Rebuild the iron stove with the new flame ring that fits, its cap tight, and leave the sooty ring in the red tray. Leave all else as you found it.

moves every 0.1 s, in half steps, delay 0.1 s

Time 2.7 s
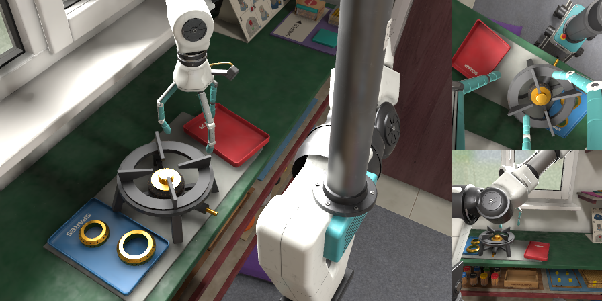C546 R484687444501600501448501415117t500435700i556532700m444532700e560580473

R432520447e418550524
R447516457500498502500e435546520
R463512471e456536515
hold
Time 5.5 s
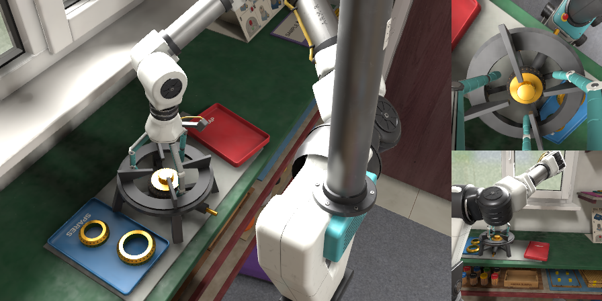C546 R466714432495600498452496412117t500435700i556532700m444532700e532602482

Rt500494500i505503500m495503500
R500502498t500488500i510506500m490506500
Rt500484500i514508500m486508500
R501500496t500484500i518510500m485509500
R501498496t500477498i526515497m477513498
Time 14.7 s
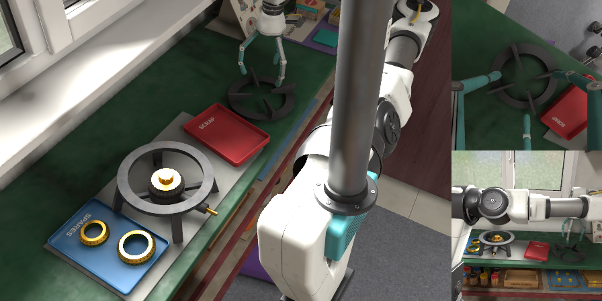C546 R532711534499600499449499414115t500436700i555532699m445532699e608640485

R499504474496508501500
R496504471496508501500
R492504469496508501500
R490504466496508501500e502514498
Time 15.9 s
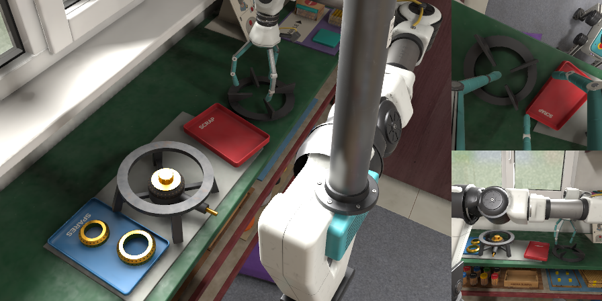C546 R525713518496600493439492421115t500436700i555532699m445532699e609642484

R464496453496502501500
R461494455
R462492453e473428503
R463490455
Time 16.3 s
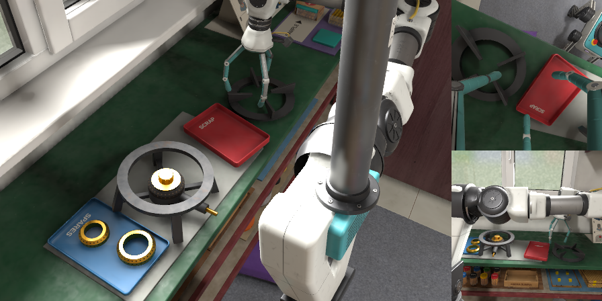C546 R519712511495599491438490422115t500436700i555532699m445532699e606637486

R465486455
R467484456500500500500
R467484458
R467484461502498500500
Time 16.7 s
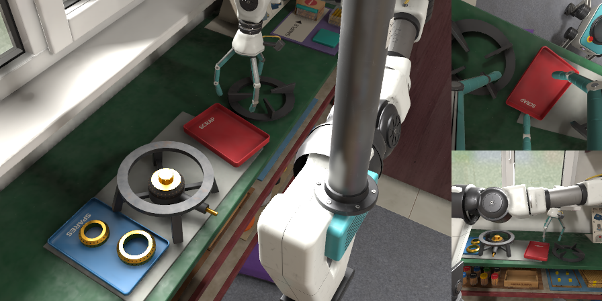C546 R513710504495599490438490422115t500436700i555532699m445532699e602625486

R469482462502498498500
R472482464504498499500
R476482467504498499500
R478482469504498499500
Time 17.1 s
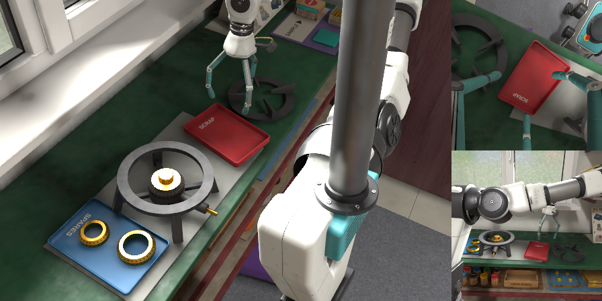C546 R508707498496600492439491421115t500436700i555532699m445532699e597618487

R481482471504498499500
R483482474506498497500
R487484476
R489484478506500497500
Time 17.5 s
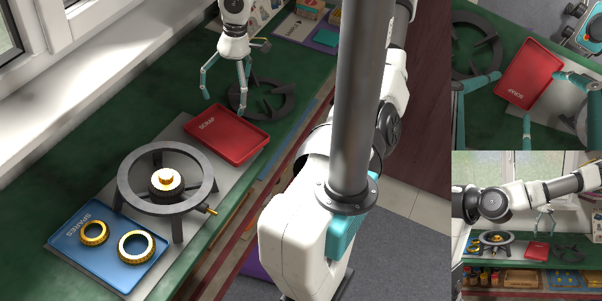C546 R505704494498600494440494421115t500436700i555532699m445532699e593613487

R490486481
R492488485504500499500
R494490487504500499500
R495490489504498499500
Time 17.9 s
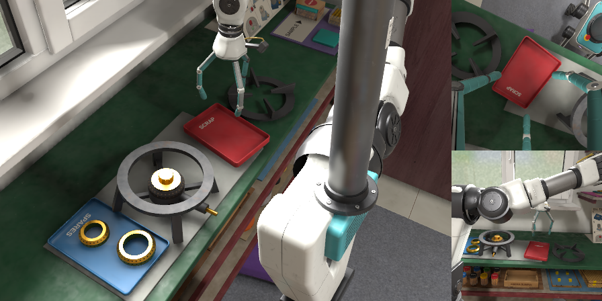C546 R503702491499600497440497420115t500436700i555532699m445532699e590609486

R497492490
R497494492
R499496494502500500500
hold
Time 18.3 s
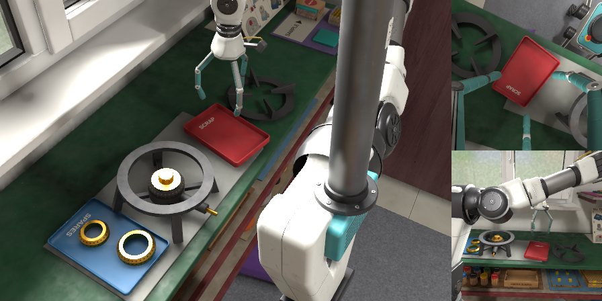C546 R502700490500600499440499420115t500436700i555532699m445532699e589607486

hold
hold
R494498485
R484496470
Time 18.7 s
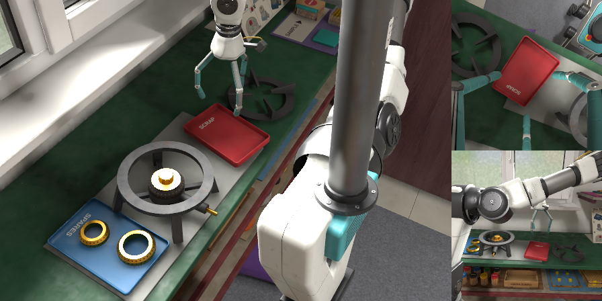C546 R502700490500600500440500420115t500436700i555532699m445532699e589607486

R469496446
R453496425
R440498404
R430500388e405450490
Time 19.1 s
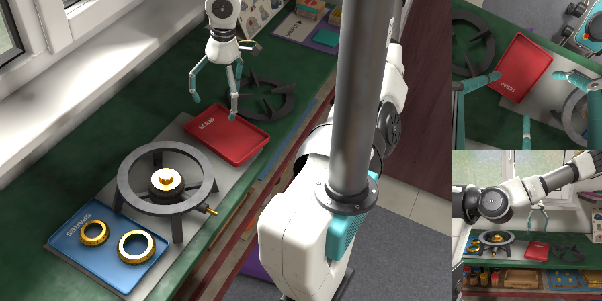C546 R499699485500600500440500420115t500436700i555532699m445532699e583602485

R425500378500500500500e393450484
R423502373e388452480
R422502371e384462477
R421504373e385488485
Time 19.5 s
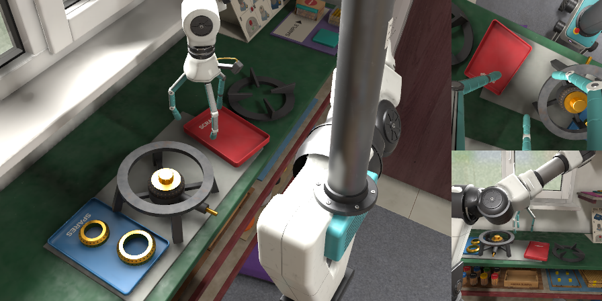C546 R486699465501600501440501420115t500436700i555532699m445532699e565592482

R425508376e390512494
R428514382e393528499
R437520395e402534498
R447524413e414528493
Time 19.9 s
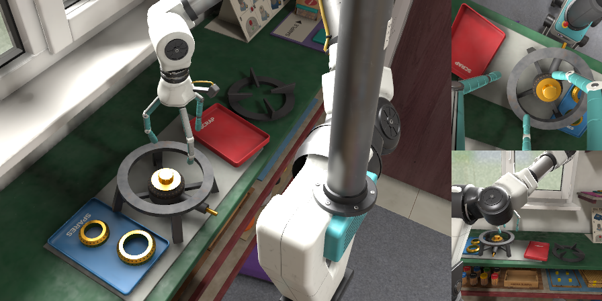C546 R473700445501600501440501420115t500436700i555532699m445532699e545591479

R463532439e436524494
R480538463e460526501
R492532481e481522506
Re495516507
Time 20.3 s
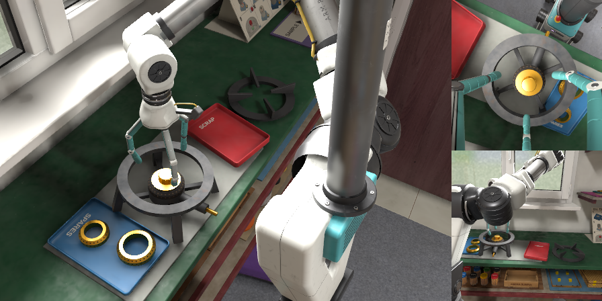C546 R466705433501600500440501420115t500436700i555532699m445532699e532595478

hold
hold
hold
R502510498500512500500t500505500i495497500m505497500
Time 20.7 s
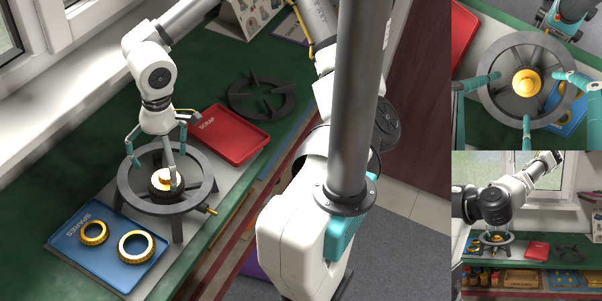C546 R465707432500600500440500420115t500436700i555532699m445532699e531596478

R502518498500522500500t500511500i490494500m510494500e499512506
R504526499502524500500t500512500i489494500m511494500e495522509
R502532498500520500500t500512500i489494500m511494500
R502532498t500512500i489494500m511494500
